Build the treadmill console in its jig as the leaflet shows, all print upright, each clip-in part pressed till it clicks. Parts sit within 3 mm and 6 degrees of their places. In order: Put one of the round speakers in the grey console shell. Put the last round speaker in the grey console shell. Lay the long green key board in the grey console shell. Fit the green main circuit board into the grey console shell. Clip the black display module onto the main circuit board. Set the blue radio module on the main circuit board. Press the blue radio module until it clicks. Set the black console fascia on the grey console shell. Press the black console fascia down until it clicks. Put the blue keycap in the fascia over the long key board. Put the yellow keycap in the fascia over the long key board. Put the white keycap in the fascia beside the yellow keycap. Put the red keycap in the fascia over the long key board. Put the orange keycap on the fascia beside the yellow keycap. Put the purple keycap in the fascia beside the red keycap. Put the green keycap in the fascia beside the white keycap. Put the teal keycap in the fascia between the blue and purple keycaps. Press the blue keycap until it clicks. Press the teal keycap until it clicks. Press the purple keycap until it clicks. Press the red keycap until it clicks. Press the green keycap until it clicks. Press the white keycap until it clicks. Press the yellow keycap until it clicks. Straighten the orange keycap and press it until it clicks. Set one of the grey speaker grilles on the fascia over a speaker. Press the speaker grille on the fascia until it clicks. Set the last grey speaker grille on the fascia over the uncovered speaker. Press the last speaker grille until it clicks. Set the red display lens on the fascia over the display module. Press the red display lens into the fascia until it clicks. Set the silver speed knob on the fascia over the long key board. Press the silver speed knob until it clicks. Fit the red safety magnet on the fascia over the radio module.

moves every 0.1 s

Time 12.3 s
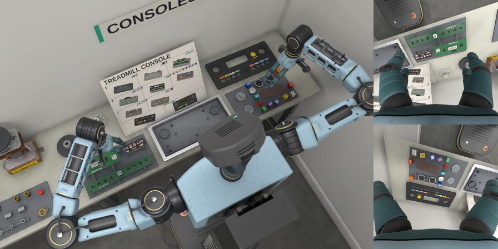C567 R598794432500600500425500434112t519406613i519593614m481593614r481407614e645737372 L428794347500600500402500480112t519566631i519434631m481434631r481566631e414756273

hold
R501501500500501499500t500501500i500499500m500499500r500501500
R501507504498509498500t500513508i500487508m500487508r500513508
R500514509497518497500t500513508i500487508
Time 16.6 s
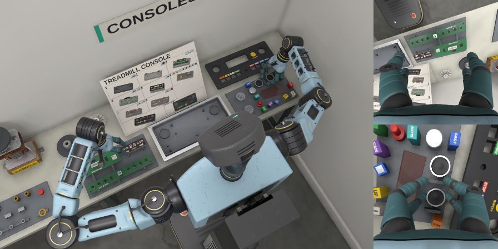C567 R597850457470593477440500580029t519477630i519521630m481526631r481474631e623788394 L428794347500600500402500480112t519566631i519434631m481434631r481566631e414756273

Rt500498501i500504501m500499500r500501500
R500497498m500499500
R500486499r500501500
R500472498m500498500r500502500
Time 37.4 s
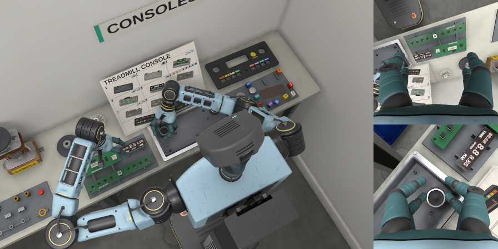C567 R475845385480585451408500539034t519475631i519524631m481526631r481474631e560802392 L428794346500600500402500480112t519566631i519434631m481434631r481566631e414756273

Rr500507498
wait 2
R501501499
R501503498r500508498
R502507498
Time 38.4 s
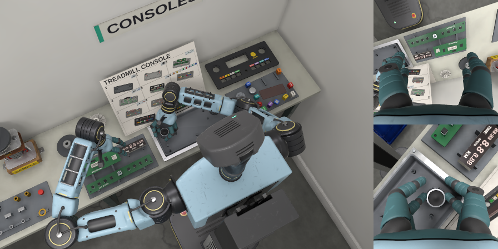C567 R475848385480585451408500539034t519475631i519524631m481526631r481475631e560803391 L428794346500600500402500480112t519566631i519434631m481434631r481566631e414756273

Rm500491498
hold
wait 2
Rt500493500i500508500m500499498r500500499 L501505499499512500500t500488500i500512500m500512500r500488500
Rm500500498r500499499 L501511500498525500500
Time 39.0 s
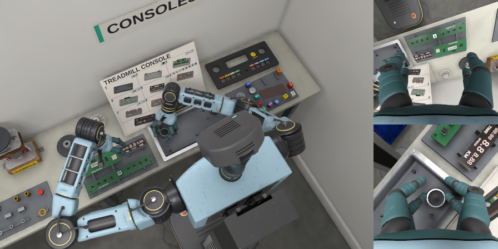C567 R475848385480585451408500539036t519474631i519525631m481526631r481474631e560803391 L428795346500600500401500483112t519564631i519436631m481436631r481564631e414757273

Rm500501498r500498499 L501516500497537500500t500489500i500511500m500511500r500489500
Ri500503500m500501499r500497500 L502518500496542501500t500489499i500510499m500510499r500490499
Rm500502500r500497500 L502519500496544501500t500489499i500511500m500511500r500489500
Rm500504501r500496501 L502520499496545502500t500489494i500511496m500511496r500489496
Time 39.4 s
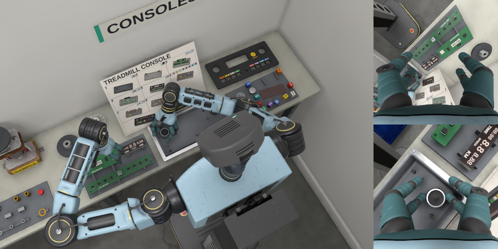C567 R475848385480585451408500539048t519468631i519532631m481528630r481472630e560803391 L428801346499600495405500530082t519548631i519450631m481450631r481550631e413758275

Rm500504501 L501520499497545502500t500486486i500512489m500512489r500488489
L501520499497546503500t500484483i500515485m500515485r500485485
Rm500502501 L501519499497546503500t500486486i500515484m500515484r500485484
R501497500r500499500 L502519499497546504500t500490490i500512487m500512487r500488487
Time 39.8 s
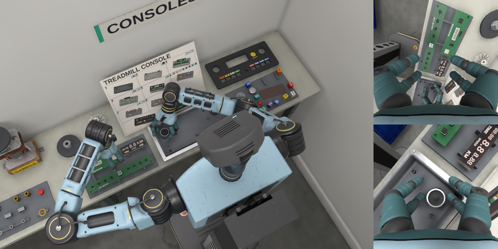C567 R475848385480585451408500539048t519468631i519532631m481531631r481469631e560803391 L428808346493600493435500576047t519530615i519466619m481466619r481534619e413759276

R501486500 L502519499498545504500t500492494i500509490m500509490r500491490
R503473500 L502520499499545504500t500494496i500508494m500508494r500492494
R514463505501500499500 L502520499500545504500t500497499i500502498m500502498r500498498
R528461511503500498500 L502520499500546504500t500498500i500503499m500503499r500496499
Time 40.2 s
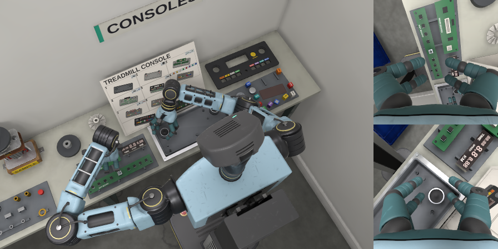C567 R476841385480585452408500539048t519468631i519532631m481532631r481468631e561802393 L428815346486599497484500599030t519522609i519476610m481476610r481524609e413760275

R549470520506500497500 L502519499500546504500t500498500i500502499m500502499r500498499
R566482527508500497500e553497519 L502519499501546504500t500495498i500507497m500507497r500493497
R576490531509499496500 L501520498502545504500t500498499i500503498m500503498r500497498
R580493533510499495500 L501521498502545504500t500501500i500501500m500501500r500499500
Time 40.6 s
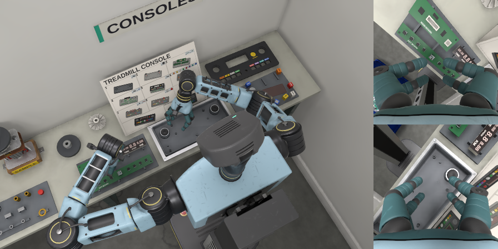C567 R495833393482590460408500539048t519468631i519532631m481532631r481468631e578801399 L428823346482598507538500592022t519518608i519480608m481480608r481520608e415760270

R580493533510499495500e568483512 L500521498503542504500
R580493533510500495500e569476509 L500522498503539503500t500502501
R580493533509500495500e569472503 L501523498503533502500r500501501
R580494533509499495500 L501525499502527502500
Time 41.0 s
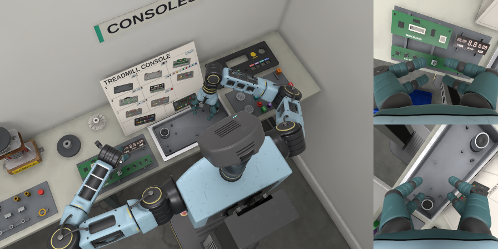C567 R523830405487595471408499539048t519468631i519532631m481532631r481468631e602795401 L428831346485597518577500564025t519521609i519479609m481479609r481521609e417758264

R580494533509499495500 L501528499502519501500
R580494533510499494500 L501530499501512501500
R580493532510500494500 L501527499501506500500
R579493532510500494500 L500520499
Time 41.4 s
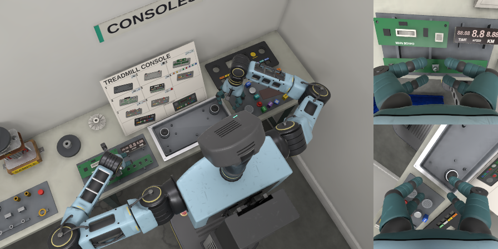C567 R550828417492598482408500539048t519468631i519532631m481532631r481468631e624783396 L428841346488597522587500549025t519521609i519479609m481479609r481521609e417759265

R577493531510500495500 L500511499
R574494530510500495500
R566494527509500496500
R557494523507500496500
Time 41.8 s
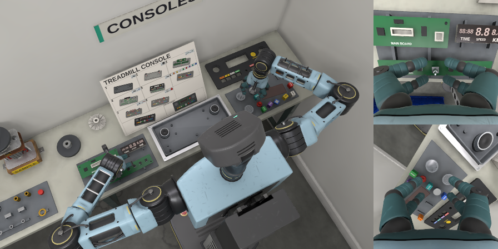C567 R576826428497600494408500539048t519468631i519532631m481532631r481468631e640766387 L428844346488597523588500548025t519521609i519479609m481479609r481521609e416760266

R545495518506500497500
R535496514505500497500
R522498508
hold
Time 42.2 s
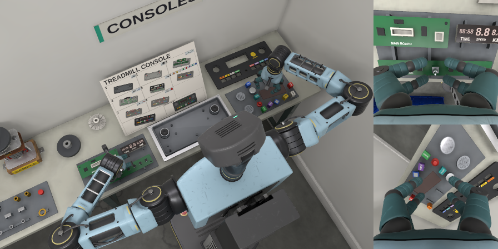C567 R589825433500600500408500539048t519468631i519532631m481532631r481468631e644755382 L428844346488597523588500548025t519521609i519479609m481479609r481521609e416760266

hold
hold
hold
R500499499
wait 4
R499500499 L500499499
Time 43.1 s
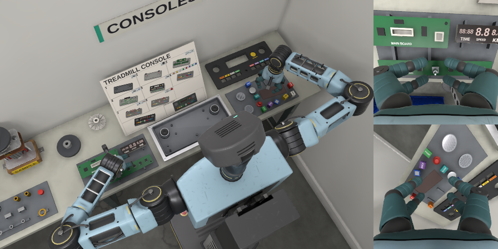C567 R590825433501600500408501539048t519468631i519532631m481532631r481468631e644755381 L428844346488597523588500548025t519521609i519479609m481479609r481521609e416760266

hold
hold
hold
L500507500
L499515500
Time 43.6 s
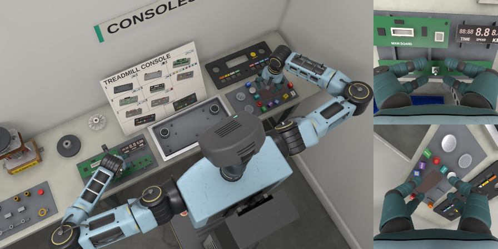C567 R590825433501600500408501539048t519468631i519532631m481532631r481468631e644755382 L428844346488597523587500548025t519521609i519479609m481479609r481521609e416760266

L498520501
L498520501
L499518501500500501500
L500516500
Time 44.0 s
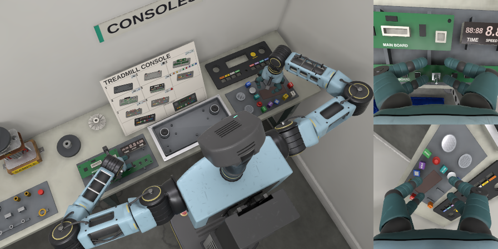C567 R590825433501600500408501539048t519468631i519532631m481532631r481468631e644755382 L427851347488597522588500548025t519521609i519479609m481479609r481521609e415763269

L501510499
Lt500495500i500504500m500504500r500495500
hold
Lt500495500i500505500m500505500r500495500
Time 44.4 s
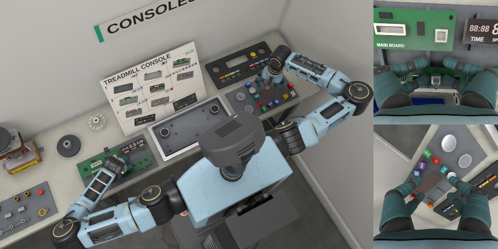C567 R590825433501600500408501539048t519468631i519532631m481532631r481468631e644755382 L427854347487597522587501548020t519518609i519481609m481481609r481518609e415764270

Lt500495500i500504500m500504500r500495500
Li500504500m500504500r500496500
Lt500499499i500502499m500502499r500497498
Lt500496496i500507495m500508494r500492494
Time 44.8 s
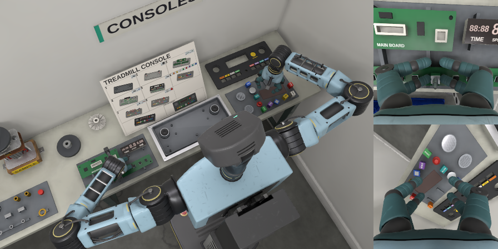C567 R590825433501600500408501539048t519468631i519532631m481532631r481468631e644755382 L427854347487597522587501548011t519513609i519486608m481484609r481515610e415764270

Lt500493494i500512491m500513490r500486489
Lt500493494i500511491m500514489
Lt500496497i500507495m500512491
L500498499t500504504i500493507m500502501r500499501
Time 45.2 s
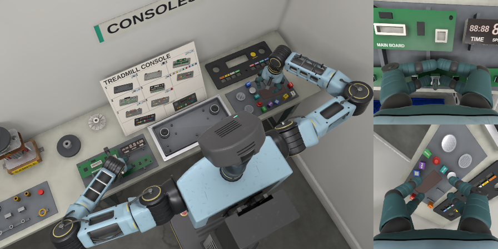C567 R590825433501600500408501539048t519468631i519532631m481532631r481468631e644755382 L427854347487597523587501548000t519508605i519495601m481485607r481514608e415764270

L500487500m500503502
L501474501m500503502r500498501
L507462505t500502502m500504500r500497500
L516459511m500505499r500496499
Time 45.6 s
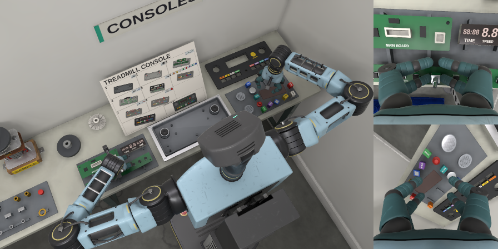C567 R590825433501600500408501539048t519468631i519532631m481532631r481468631e644755382 L428847347487597523587501548008t519512609i519488609m481485611r481515611e416762268

L532468524
L548482537500501500500m500506497r500495497e488522549
L559492546r500494497e488529570
L563495549500501500500
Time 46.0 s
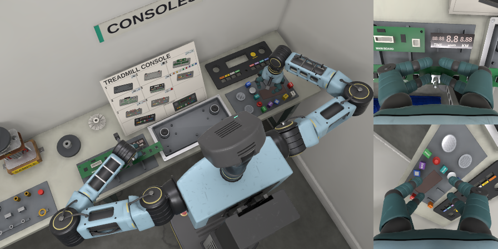C567 R590825433501600500408501539048t519468631i519532631m481532631r481468631e644755382 L442838358487597523588500548009t519512609i519487609m481485611r481515611e413768281

L566496547m500506496r500493496
L568496544m500507495
L571495541501501500500r500493495
L573495538m500507495r500492495
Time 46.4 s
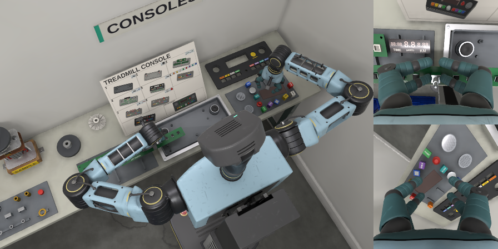C567 R590825434501600500408501539048t519468631i519532631m481532631r481468631e644755381 L465837374487597522588501548009t519512609i519487609m481486611r481515611e416778310

L575496534m500507494r500492494
L575496530500501499500r500492494
L573496527m500508494r500491494
L568498524501501499500m500508494r500491494
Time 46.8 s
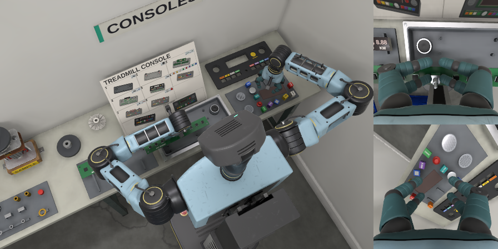C567 R590825434501600500408501539048t519468631i519532631m481532631r481468631e644755381 L491836386487597522588501547009t519512609i519487609m481485610r481514610e433784335

L558506519m500509494r500491494
L545516515501501499500
L528526509m500509493r500491493
L514531504r500490493
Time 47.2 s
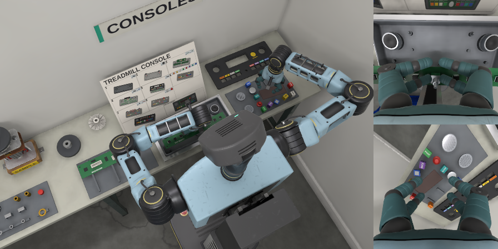C567 R590825434501600500408501539048t519468631i519532631m481532631r481468631e644755381 L508839392487597522588501547009t519512609i519487609m481486610r481514610e447787345

L504528500m500510493
L501521498r500490493
L499512498
Lm500511493r500489492
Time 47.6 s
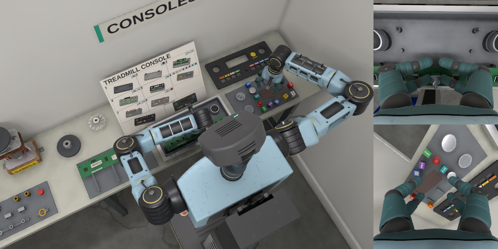C567 R590825434501600500408501539048t519468631i519532631m481532631r481468631e644755381 L510848392487597522589501546009t519512609i519487609m481486610r481514610e449790345

L499501499
Lm500511492
Lm500512492
Lr500488492
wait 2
L500501500m500513491r500488491
L500503500499500500500
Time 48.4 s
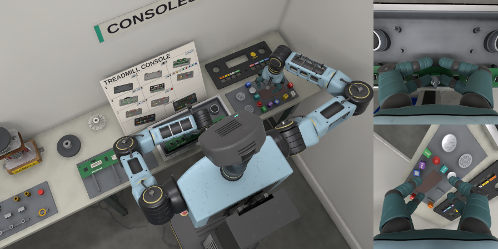C567 R590825434501600500408501539048t519468631i519532631m481532631r481468631e644755381 L510849393488597523589500546009t519512609i519487609m481486610r481514610e449791345

L501505500r500487491
L501506500499500500500
L500507500m500514491
L499508499
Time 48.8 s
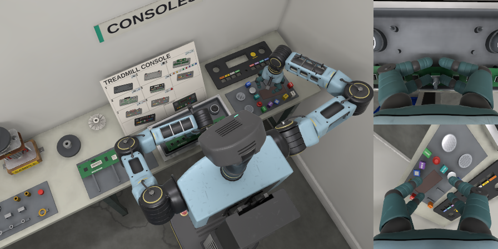C567 R590825434501600500408501539048t519468631i519532631m481532631r481468631e644755381 L510851393488597521589501546009t519512609i519487609m481486610r481514610e450791345

L499510499r500486490
L500510499500500500500m500514490
L500507499
Lm500515490
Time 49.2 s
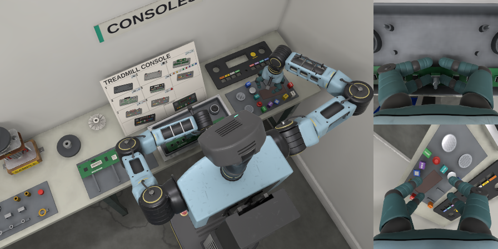C567 R590825434501600500408501539048t519468631i519532631m481532631r481468631e644755381 L510855393488597521589501546009t519512609i519487609m481486610r481514610e451792344

hold
Lr500485489
Lm500515489
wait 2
Lt500511500i500489500m500505492r500495491
Lm500503492r500497491
